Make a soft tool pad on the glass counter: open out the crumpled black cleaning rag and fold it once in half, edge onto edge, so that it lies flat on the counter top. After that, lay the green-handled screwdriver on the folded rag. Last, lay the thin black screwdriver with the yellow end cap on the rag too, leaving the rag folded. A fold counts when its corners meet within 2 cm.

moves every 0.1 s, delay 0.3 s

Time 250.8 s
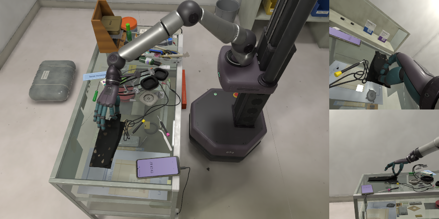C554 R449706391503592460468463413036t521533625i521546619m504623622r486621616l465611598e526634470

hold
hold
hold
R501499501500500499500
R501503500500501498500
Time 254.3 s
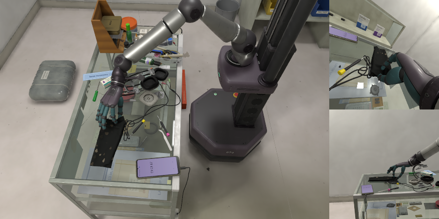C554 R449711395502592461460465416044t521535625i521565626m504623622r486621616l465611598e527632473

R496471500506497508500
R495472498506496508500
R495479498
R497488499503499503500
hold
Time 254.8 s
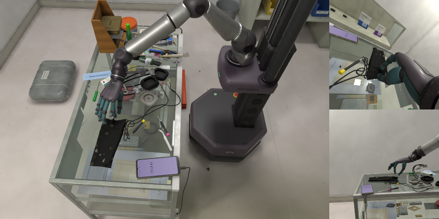C554 R448702396495594467465468412044t521535625i521565626m504623622r486621616l465611598e531627471

hold
hold
hold
hold
hold
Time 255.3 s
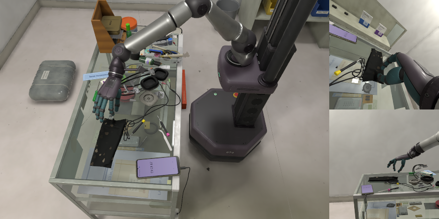C554 R447699396493595470467469411044t521535625i521565626m504623622r486621616l465611598e532626470

R501499502
hold
hold
hold
hold
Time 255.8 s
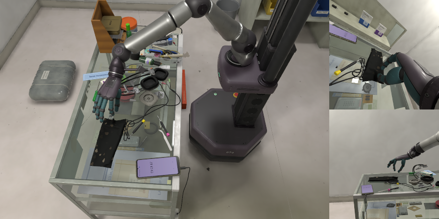C554 R447700396493595470467469411044t521535625i521565626m504623622r486621616l465611598e532626470

Rt508467501i500506500m500512494r501488505
Ri500513502
Rt508467499i499513502m500510494r501489504
Rt508468492i500513501m500506496r501493502
Rt508471490i500513500m500505498r501495501
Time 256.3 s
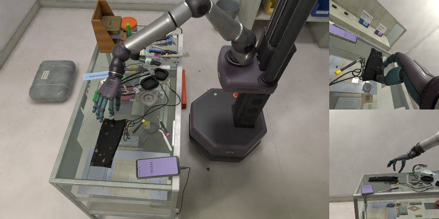C554 R447699396493595470467469411074t527512627i521570626m504632618r487612620l465611598e532626470

Rt508477490i500513499m500503499r500496500
Rt506486493i500511499r500497500
Rt506494496i500509499r500497500
Rt508497496
Rt512496494i500504499r500499500
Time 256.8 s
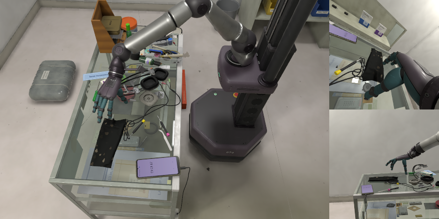C554 R447699396493595470467469411096t538474616i520591627m504639614r487603622l465611598e532626470

Rt512497495i500504499
Rt509499497
Rt510500496i500502500
Rt511498493i500501500
R501500501t512497492i500501500
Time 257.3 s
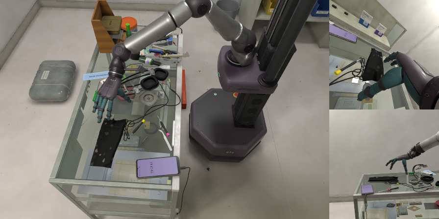C554 R447699396493595470467469411096t554475612i520599626m504639614r487601622l465611598e532626470

R502504506502499500500t511500494i500503499
R503509511504499500500t508501496
R504513516506498500500t510501494
R505515518506498500500t511501492
R505516518506498500500t511501492e501501497
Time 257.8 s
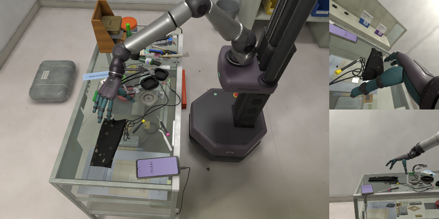C554 R448701397493596471467471410096t571475603i521602625m504639614r487601622l465611598e532626470

R505517519507498499500t510501492i500499501e500501497
R504517518507498499500t508501493e500502496
R504515517506498500500t509502491i500501500
R503510513504499500500t509502491i501503499
Rt508502493
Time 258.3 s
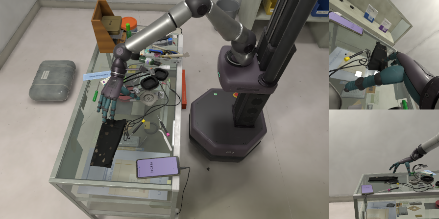C554 R449707404494598480470479407096t587478593i521603625m504639614r487601622l465611598e532626470

Rt506502494
Rt507502492
Rt506500491
Rt507502491
Rt507502489
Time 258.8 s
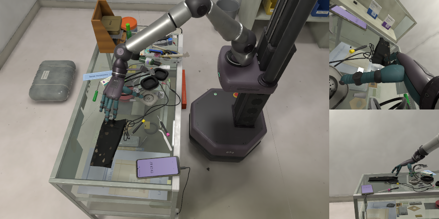C554 R450710407495598483470482406096t599483582i521604625m504639614r487601622l465611598e532626470

Rt507503489
Rt506501488
Rt506503488
Rt504506494m500508494
Rt506508490m500510491
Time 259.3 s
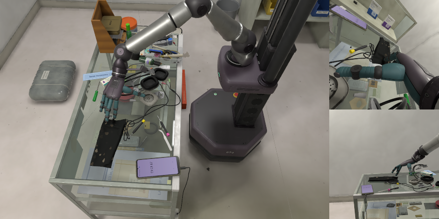C554 R450710407495598483470482406096t611489567i521604625m504639614r487601622l465611598e532626470

Rt505508491m500510492
Rm500507494
Rt503504489m500504496
Rt503504490m500502497
Rt502504492
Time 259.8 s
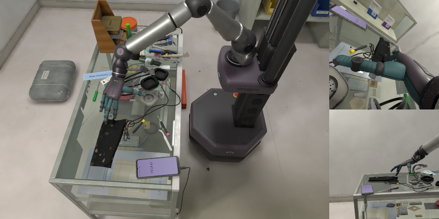C554 R450710407495598483470482406096t619500553i521604625m504651605r487601622l465611598e532626470

Rt502503493m500501499
Rt502504492
hold
hold
R498498498506497496500
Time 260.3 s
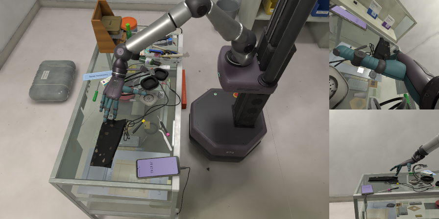C554 R450710407495598483470482406096t623508540i521604625m504653602r487601622l465611598e532626470

R495497496512494492500
R494498495515492489500t500499499
R495500495515492489500
R498504497511495492500
R500508498507497496500
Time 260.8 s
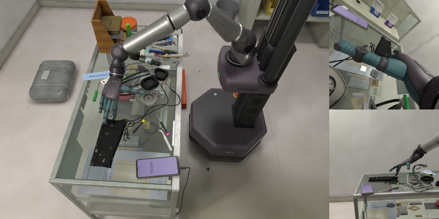C554 R449710407502600492474492404096t623508536i521604625m504653602r487601622l465611598e530630465

R503510499
R503510498
R504509498
R504508497
R503506498
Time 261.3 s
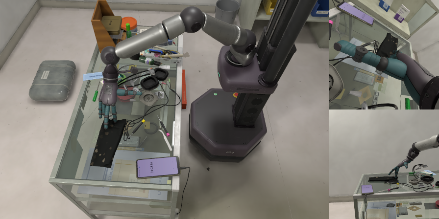C554 R449713406509600502479504402096t623508536i521604625m504653602r487601622l465611598e527637460

hold
hold
hold
R496504501
R491504501500500500500
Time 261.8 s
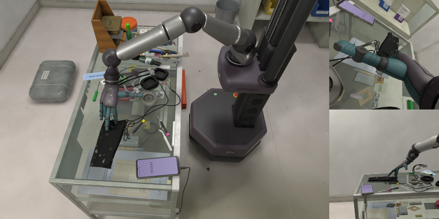C554 R449714405508600501479503402096t623508535i521604625m504653602r487602622l465611598e527637460

R486504500
R484504498
R486505492499501500500
R489505486497502501500
R493506481496503501500
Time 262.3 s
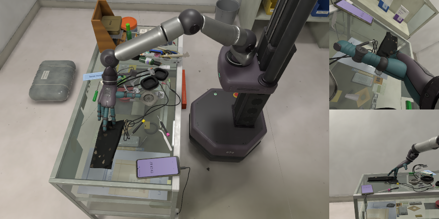C554 R446714404508600500479501402096t623508535i522605624m504653602r488602621l465611598e525641460

R496506477496503501500
R499506476496503501500
R500506477497502501500
R501505483498502501500
hold
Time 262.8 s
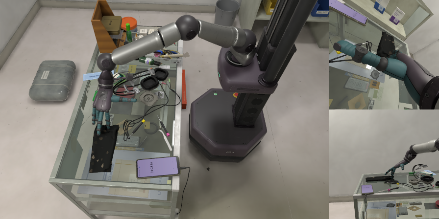C554 R442715397506600494476495403096t623508535i522605624m504653602r488602621l465611598e522646459

hold
hold
hold
hold
R502504493500500500500
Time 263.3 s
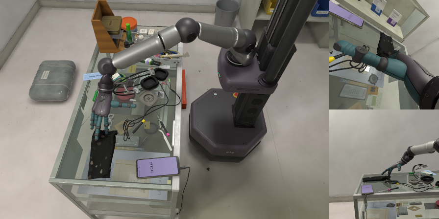C554 R441716392504599491474492404096t623508535i522605624m504653602r488602621l465611598e522647457

R502505484498501501500
R502506476497502501500
R502506471496503502500
R502506469496503502500
R502506468495503502500
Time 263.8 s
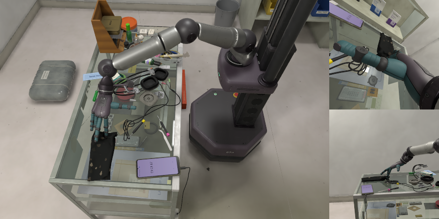C554 R441716388503599488473490404096t623508535i521605624m504653602r488602621l465611598e522648456

R502506469495503502500
R502506469495503502500
R502506470495503502500
R502506472496503502500
R501505481
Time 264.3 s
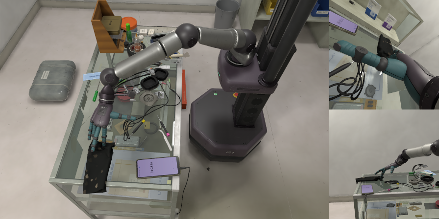C554 R441717376499598481470482406096t623508535i521606624m504653602r487602622l465611598e523651452

hold
hold
hold
hold
hold
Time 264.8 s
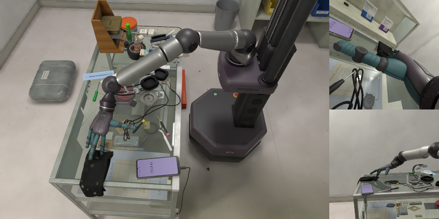C554 R441718368497597477468477408096t623508535i521606624m504653602r487602621l465611598e523654449

hold
hold
hold
hold
hold
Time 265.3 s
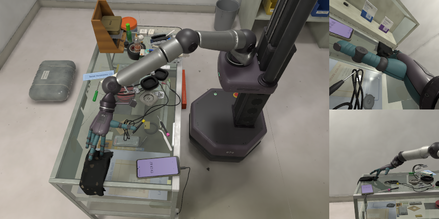C554 R441718368497597476468477408096t623508535i521606624m504653602r487602621l465611598e523654449

R502504492499501500500
R502505483498502501500
R503505474496503502500
R503506470496504503500e505513483
R503506468495504503500e505516481
